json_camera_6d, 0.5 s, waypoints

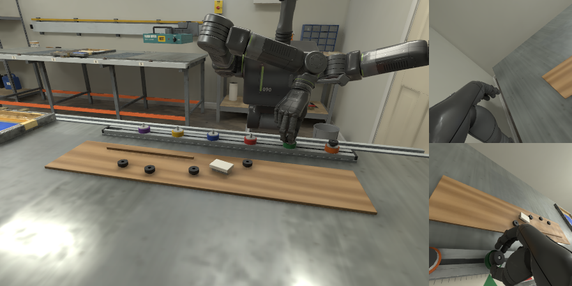R 232 -18 741, -2 91 42, -65 31 -70, 30, tips 15 25 124, 24 69 125, 6 70 126, -10 39 62, -22 40 55. L 563 -231 533, -3 91 42, 20 -41 89, 96, tips 15 12 123, 21 -106 124, 4 -106 125, -13 -107 122, -28 -104 102. Base. Camera 337, 2 -91 -42
{"right": {"position": [0.232, -0.018, 0.741], "rotation": [0.763, 0.284, -0.580, -0.646, 0.311, -0.697], "gripper": 0.030, "thumb": [0.015, 0.025, 0.124], "index": [0.024, 0.069, 0.125], "middle": [0.006, 0.070, 0.126], "ring": [-0.010, 0.039, 0.062], "little": [-0.022, 0.040, 0.055]}, "left": {"position": [0.563, -0.231, 0.533], "rotation": [-0.979, -0.108, 0.172, 0.202, -0.411, 0.889], "gripper": 0.096, "thumb": [0.015, 0.012, 0.123], "index": [0.021, -0.106, 0.124], "middle": [0.004, -0.106, 0.125], "ring": [-0.013, -0.107, 0.122], "little": [-0.028, -0.104, 0.102]}, "base": [0.000, 0.000, 0.000]}

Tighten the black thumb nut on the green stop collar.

{"right": {"position": [0.230, -0.019, 0.742], "rotation": [0.941, -0.123, 0.316, 0.339, 0.406, -0.849], "gripper": 0.030, "thumb": [0.015, 0.024, 0.124], "index": [0.024, 0.070, 0.125], "middle": [0.006, 0.070, 0.126], "ring": [-0.010, 0.040, 0.066], "little": [-0.022, 0.040, 0.058]}, "left": {"position": [0.563, -0.232, 0.532], "rotation": [-0.979, -0.107, 0.172, 0.201, -0.411, 0.889], "gripper": 0.096, "thumb": [0.015, 0.012, 0.123], "index": [0.021, -0.106, 0.124], "middle": [0.004, -0.106, 0.125], "ring": [-0.013, -0.107, 0.122], "little": [-0.028, -0.104, 0.102]}, "base": [0.000, 0.000, 0.000]}
